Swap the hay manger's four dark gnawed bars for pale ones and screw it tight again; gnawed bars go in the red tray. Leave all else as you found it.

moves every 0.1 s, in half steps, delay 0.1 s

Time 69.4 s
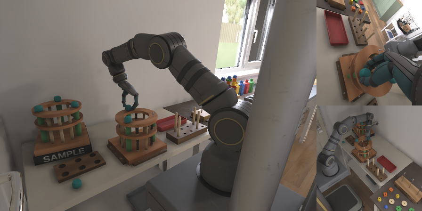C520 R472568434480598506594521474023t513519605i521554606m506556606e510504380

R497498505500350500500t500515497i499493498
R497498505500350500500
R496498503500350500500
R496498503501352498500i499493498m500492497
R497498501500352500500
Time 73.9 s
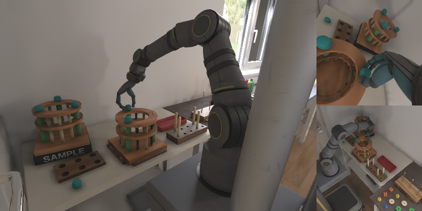C520 R472568434522598496404522519030t512518604i520560605m505561605e538489380

R502498505501648503500
R502498505501648503500
R502498505502648501500
R505498504503650499500
R505498503503650499500
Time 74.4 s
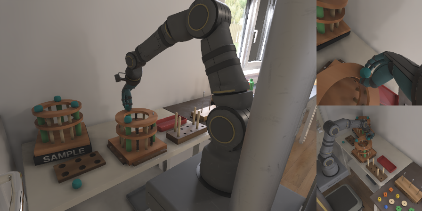C520 R472567434508597479462522590030t512518604i520560605m505561605e532486370

R505498503503652499500
R506498501503650499500
R504500500501650498500e438544528
R505500498501650498500
R504500497499650497500
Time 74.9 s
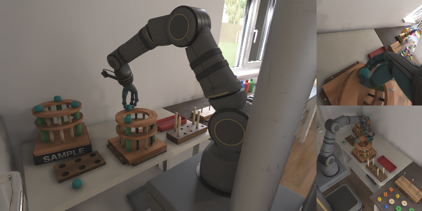C520 R472567435485598484563522574030t512518604i520560605m505561605e520491371

R503500495501650498500
R503500495500648500500
R503500495500648500500
R502500496498618499500
R501500498498570499500
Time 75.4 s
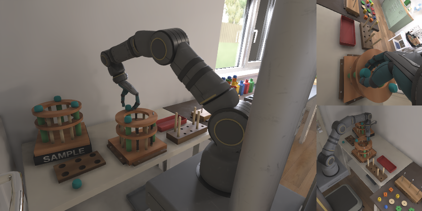C520 R472567434479598506595522477030t512518604i520560605m505561605e510503379

hold
R500498500500508500500
hold
hold
R502500501
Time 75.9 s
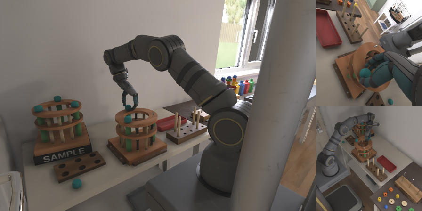C520 R472567434482598511583521449030t512518604i520560605m505561605e509507382

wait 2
Rt500503500i500496500m500497500
R502500501500498500500t500504500i500495500m500496500
R500500500500496500500t500504500i500495500m500496500
R500500500500494500500t500504500i499494500m500496500
R502500501500482500500t500499500i499494500m500496500
R503500504500442500500i500499500m500498500
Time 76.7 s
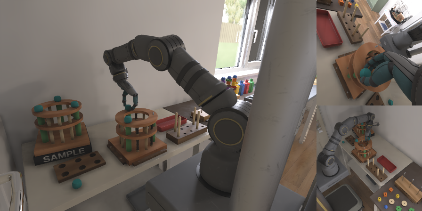C520 R472567434482598511584521450023t513520604i520555606m505557605e509507382

R502500505500398500500t500505499i500498499
R499498506500366500500t501512497i499496498m500498498
R499498506500354500500t501516496i499493498m500496498
R499498506500352500500t500510498i499495499m500497499
R498498504501352498500i499494498
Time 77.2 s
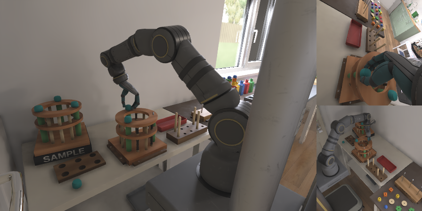C520 R472567435479598497596521516022t513521604i520555606m505556605e512499376

R498498504501352498500t500511498m500496499
R496498503500350500500t500513497i499493498
R496498503500350500500m500495498
R497498501500350500500i499492498
R496498500500352500500
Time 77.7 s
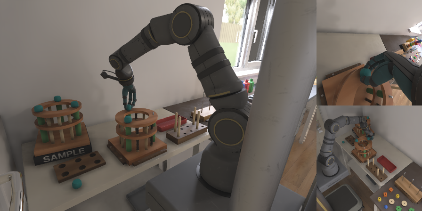C520 R472567435496598479520521596021t513522604i520555605m505556605e527488369

R496498498500352500500
R498500499500352500500
R498498499499352502500
R499500497499352502500e540516561
R499498497498352504500
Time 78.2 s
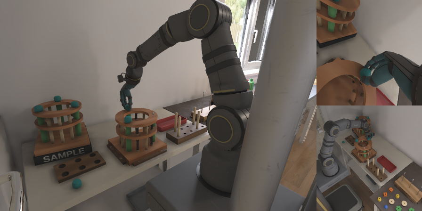C520 R471567434516598485432522570021t513522604i521555606m505556605e534486373

R502498496496352503500
R502498496496350503500
R502498496497350501500
R504498497497350501500
R505498498497352501500
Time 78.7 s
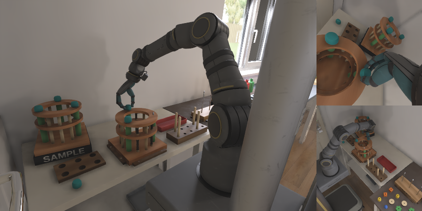C520 R472567434521598507407522471021t512522604i520555606m505556605e539494388

R505498498497352501500
R504498500500352500500
R506500501500352500500t500510498i499493498m500495498
R506500501500352500500t501511497i499492498m500494498
R505498503498362499500t501512497
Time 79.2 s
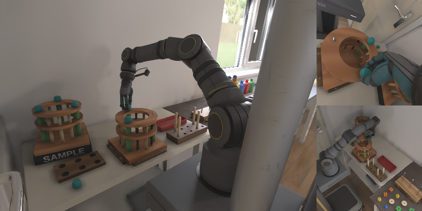C520 R472567434503598521483521404021t512522604i521555606m505556605e531508399

R504498502498404499500
Rt501511497i498493498m500495498
Rt501512497i498492498m500494498
Rt500508498i499494498m500496498
Ri499494498
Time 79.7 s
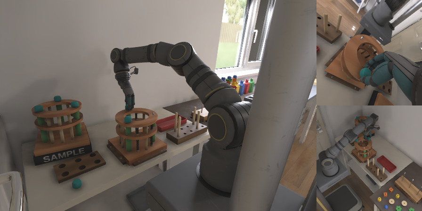C520 R472567434491598518544520412021t512522604i520555606m505556605e524512400

hold
Rt500504499i499497499m500498499
Rt500501500i500500501m500500501
R502498501500502500500t500499500i500501500m500501500
R500500500500504500500t500498500i500502500m500502500
R500500500500534500500t500498500i500502500m500503500
R498500499502580501500t500497500i500503500m500503500
R497500501502622501500
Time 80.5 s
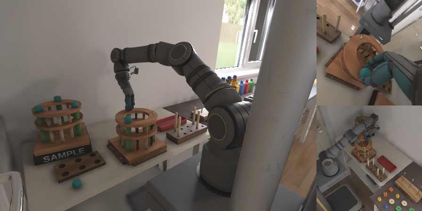C520 R472567434492598519539521410026t512519604i520557606m505558605e524512400

R496498500500642500500t500499500i500503500
R496498500497648501500
R496498503497648501500
R496498503499650502500
R497498505500650500500
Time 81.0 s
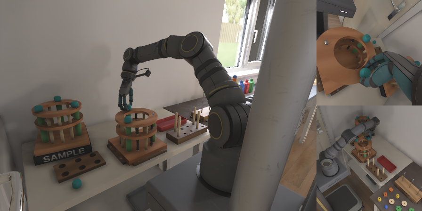C520 R472567434511598518448521417030t512518604i520561606m505560605e534503397

R497498505500650500500
R499500506499648502500
R501500507501648503500
R502498505501648503500
R502498505502650501500
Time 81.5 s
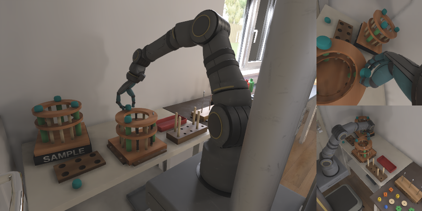C520 R472567434521598496404522519030t512518604i520561606m505560605e538489380

R502498505502650501500
R502498505501650503500
R502496505502648501500
R505498504502650501500
R505498504503650499500
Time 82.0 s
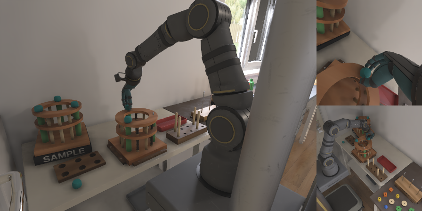C520 R472567434505598479473522594030t512518604i520561606m505560605e530486370

R505498503503650499500
R506498501502650496500
R505500498501650498500
R505500498501650498500
R504500497501650498500e445556540
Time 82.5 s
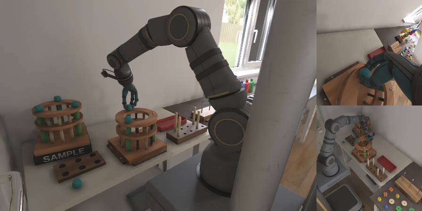C520 R472567435484598485571522567030t512518604i520561606m505560605e517494372

R503500495501648498500
R503500495500648500500
R503500495500648500500
R502500496498618499500
R501500498498572499500
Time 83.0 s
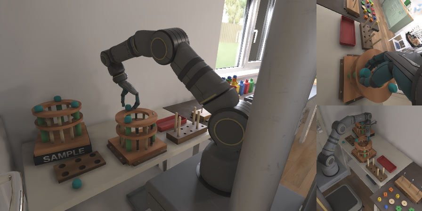C520 R472567434479598506595521477030t512518604i520561606m505560605e510503379

hold
hold
hold
hold
Rt501504500i500494499m500497500
R500500500500498500500t501505500i500493499m500495500
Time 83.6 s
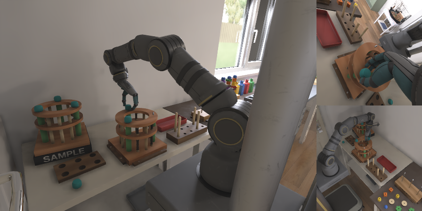C520 R472567434482598511583521449030t512518604i520561606m505560605e509507382

R500500500500496500500t500505500
Rt500499500i499495500m500495500
R502500501500494500500t500499500i499500500m500495500
R501500503500486500500t500504499i499499500m500499499
R500500504500446500500t500508499m500499499
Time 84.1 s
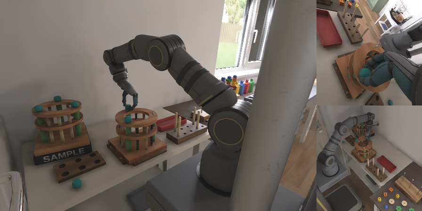C520 R472567434482598510585521451024t513519605i520555605m505555606e509506382

R502500505500402500500t500506499m500500499
R502500505500368500500
R502500505500356500500i500498499m500498499
R499498506500352500500
R497498505500350500500t499505499
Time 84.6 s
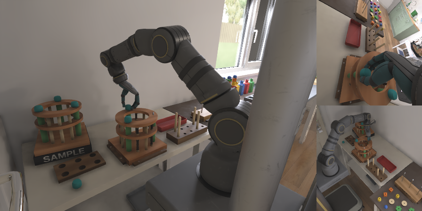C520 R472567435479598495595521524023t513520605i520555605m505556605e514497375

R498498504501350498500t499506499
R496498503501350498500t499505499
R497500501500352500500
R496500500500352500500
R496500500500352500500t499504499
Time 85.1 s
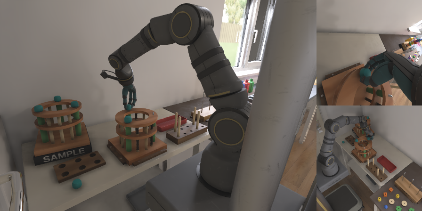C520 R472567435496598479522522595022t513521604i520556605m505556605e527488369

R496498500502350501500
R496498498502350501500i500496500
R496498498500352500500
R497500496500352500500t499504499
R499500497499350502500i499496499e532528573
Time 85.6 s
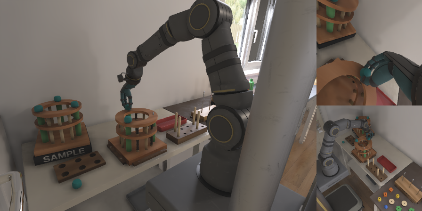C520 R472567434515598485433522571022t513521604i521556606m505556605e534486373

R500500496498350504500
R502498496497350501500
R502498496497350501500
R504498497499350502500
R505500498499350502500
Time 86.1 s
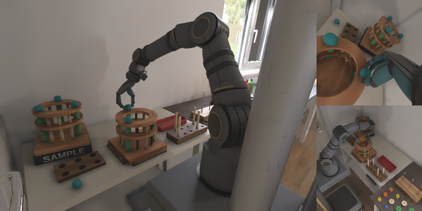C520 R471567434520598508410522463022t511521604i520555605m505556605e538496391

R505500498500352500500
R505500498500352500500
R504500500500352500500t502505500
R506500501499352497500
R506498501501360498500
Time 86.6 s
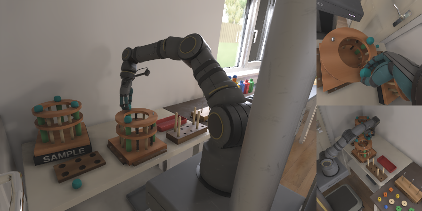C520 R472567434501598521491521403022t512521604i520556605m505556605e528510400

R504492502501398498500
R504486502500442500500
R502488501t500504499i500497499m500499500
hold
hold
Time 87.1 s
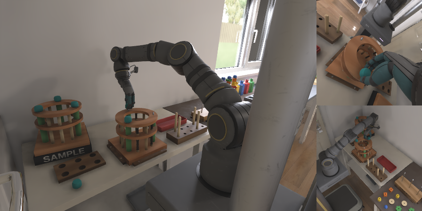C520 R472566434490598518545521413022t512521605i520556605m505556605e524512399

hold
R500466496500522500500
R496436485500548500500
R484426455500582500500
R472442420500608500500
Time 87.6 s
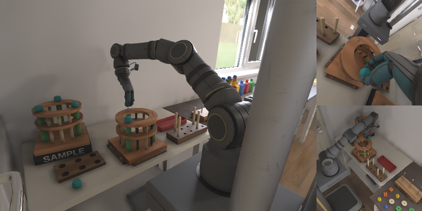C520 R472559433493598520531521407022t512521605i521555605m505556605e525508397

R461466391500626500500
R459484376497632501500t501505499m500498500
R459494372497636501500
R459500372497636501500
R458502374499636502500m500498499
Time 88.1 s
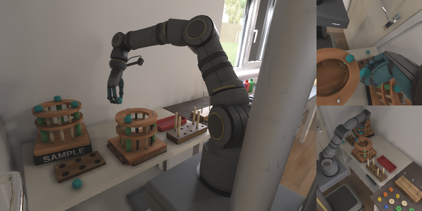C520 R464553410512598518446522419022t512521605i521556605m505556606e536489380

R457502376499634502500
R460506379499632502500
R461510382499630502500
R467526398498622504500
R472544414500612504500
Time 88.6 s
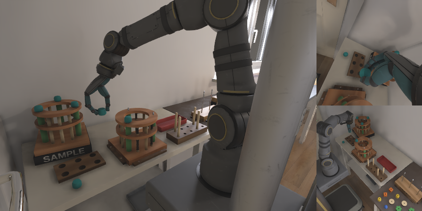C520 R456554385522597503403522490022t512521605i521556605m505556605e540481360

R478564434498608504500
R484582455499608502500
R491598473499608502500e440516523
R494618488501588503500
R499636497501562503500
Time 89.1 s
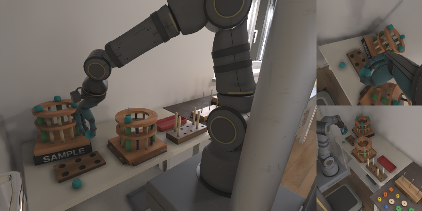C520 R452568371517597486426522563022t512521605i521556605m505556605e535482358

R499648502501534503500
R501650503
R502630501
R502600501
R502560501
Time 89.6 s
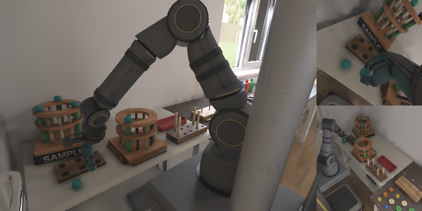C520 R451598370512598482446521582022t512521605i521556605m505556605e517491363

R501528503
Rt502504499m500499500
hold
hold
hold
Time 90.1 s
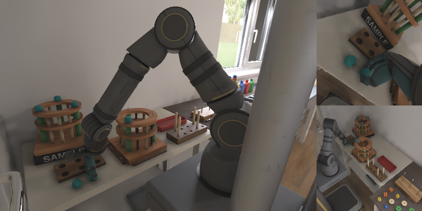C520 R451606370512598483446521582022t513521604i521556605m505556605e512494363

Rt500503500i499498500
R502498501500502500500t500501500i500499500
Rt500499500i500501500m500501500
R502500501500504500500t500499500m500502500
R501498503t500498500i500502500m500503500
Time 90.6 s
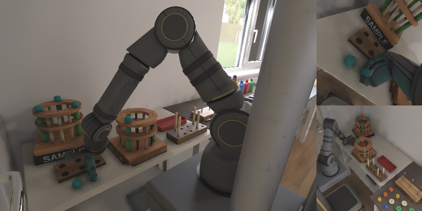C520 R451606370511598483447521582025t513519605i521557605m505556605e512494363

R501490503t500498500i500503500m500503500
R499462502t500495500i500506500m500506500
R499428502t500493500i500509500m500508500
R501388503m500507500
R502364501500508500500
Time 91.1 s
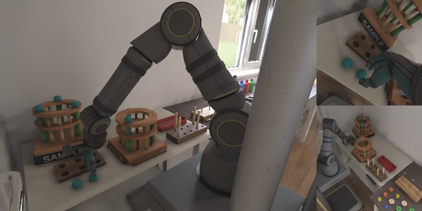C520 R451596370511598483448521583039t513513605i521565605m505565605e518490362

R504360502500542500500
R504366502500580500500
R505376503498610499500
R507380503498624499500
R518388518498630499500
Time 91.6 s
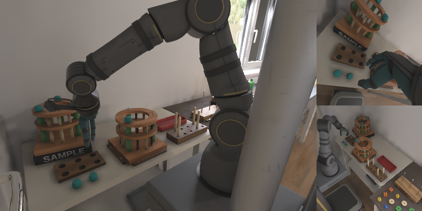C520 R451570371502598479490521597042t513512605i521567605m505566605e527485358

R533400538500632500500
R550428562501632498500
R561454580501632498500
R569478593501632498500
R572490596501632498500
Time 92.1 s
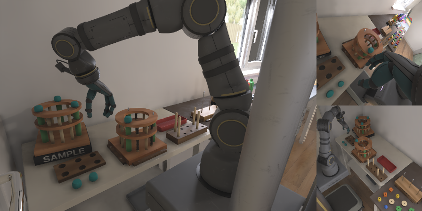C520 R459553381484598486574522564042t513512605i521567605m505566605e526485358

R574496595501630498500
R572498594498626499500
R564504584500610500500
R551510569500586500500
R533512542501552498500
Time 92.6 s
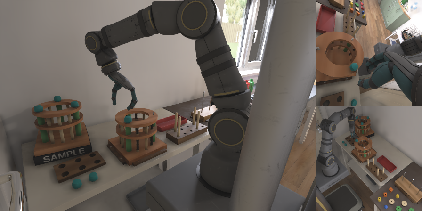C520 R475553402479598505595521476042t513512605i521567605m505566605e526487366

hold
R505502507500508500500
Re503500508
hold
hold
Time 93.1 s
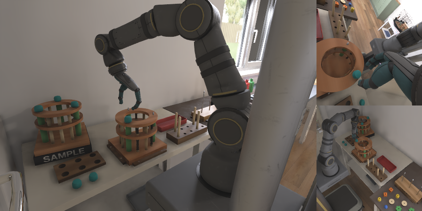C520 R477554404480598507592521466042t513512605i521567605m505566605e526487367

hold
hold
R500526500t500507500i499495500m500495500
R500550500
R502566501i500495500m500495500
R501564503t499505500i500495500m500495500
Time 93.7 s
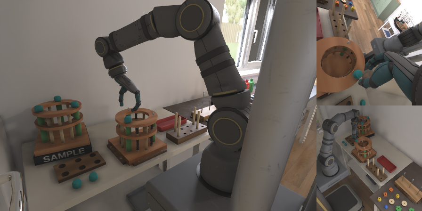C520 R476559404480598507592521466033t513517605i520563605m505562605e525488369

R501548503t499504500i500495500m500495500
R502532501t500504500i500495500m500495500
R502516501t500505500i500494500m500495500
R500506500500500500500t500505500i500494500m500495500
Rt500501500i500499500m500499500
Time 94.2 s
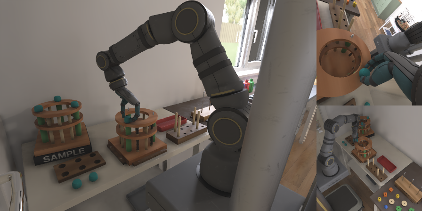C520 R477567404480598508592521466022t513521605i520556606m505556606e524489370

Rt501508498i499497499m500497499
R499502502t502515496i499494498m500494497
Rt502519494i499492497m500492496
Ri499492497
Rt502519494i499491497m500491497
R502500501500490500500m500490497
R501500503500470500500i498491498
R503502504500438500500
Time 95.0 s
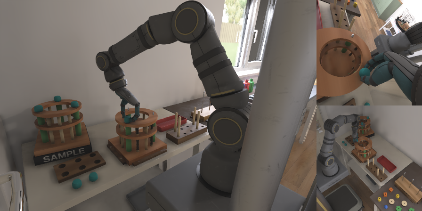C520 R476567404480598507593521469019t512523604i521555605m505555605e524489370

R502502505500402500500
R501502507500374500500
R498500508501360498500
R497500507501354498500
R495500506501354498500
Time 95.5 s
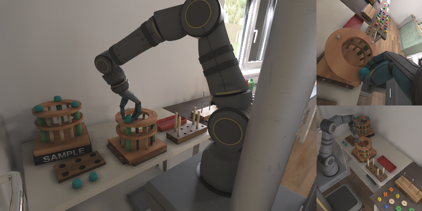C520 R477567404482598489583521551019t514523605i520555605m505555605e530485364

R495502506500352500500
R494502504500354500500
R495502502500354500500
R494502499500354500500
R494502499500358500500
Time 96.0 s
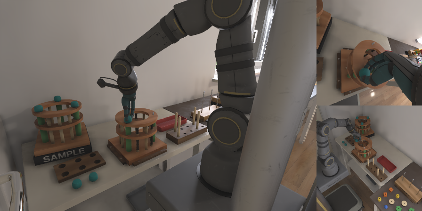C520 R476567405501598479495522598019t513523605i520555605m505555605e541481355

R495502497500366500500
R496502498502374501500
R497502496502378501500
R497502496500380500500
R499502497498374499500
